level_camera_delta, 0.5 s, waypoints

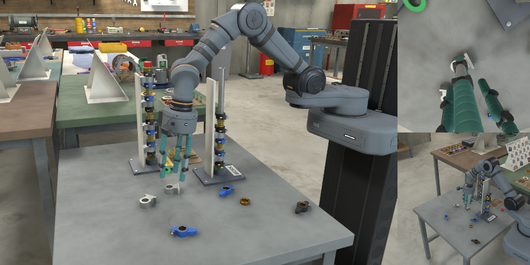R -71 459 915, -12 99 -6, 92 13 38, 53. Base. Camera 529, 0 34 94, 100 -1 0

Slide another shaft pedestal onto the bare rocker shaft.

R478504503499514505500 B500500500
